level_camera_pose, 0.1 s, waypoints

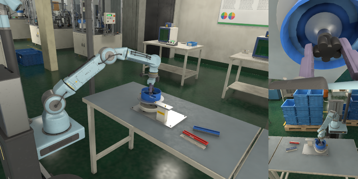R 146 501 1264, 0 100 0, -32 0 -95, 40. Base. Camera 661, 1 38 93, 100 -4 0
R536625566500600500468500405040 B500500500

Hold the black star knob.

R539626564500600500415500448031
